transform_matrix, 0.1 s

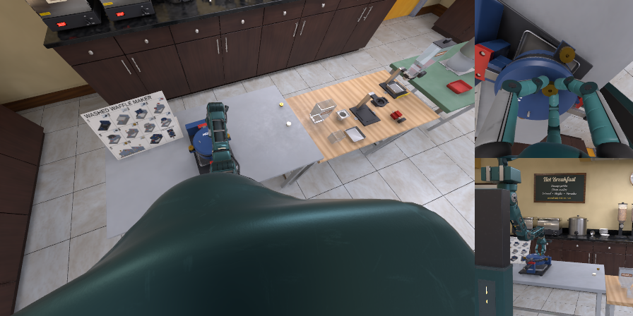R 588 -65 170, -9 -1 -100, -99 -10 9, 18, tips 0 -19 151, 9 5 149, -20 12 153. Base. Camera 88 -20 901, 41 -13 -90, -30 -95 0
matrix: 0.100 -0.991 -0.091 0.588 -0.995 -0.099 -0.012 -0.065 0.003 0.092 -0.996 0.170; gripper: 0.018; thumb: 0.000 -0.019 0.151; index: 0.009 0.005 0.149; middle: -0.020 0.012 0.153
base: 0.000 0.000 0.000

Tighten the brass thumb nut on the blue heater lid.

matrix: 0.098 -0.991 -0.092 0.589 -0.995 -0.097 -0.012 -0.061 0.003 0.093 -0.996 0.170; gripper: 0.004; thumb: -0.001 -0.008 0.146; index: 0.001 0.002 0.145; middle: -0.004 0.001 0.145
base: 0.000 0.000 -0.001
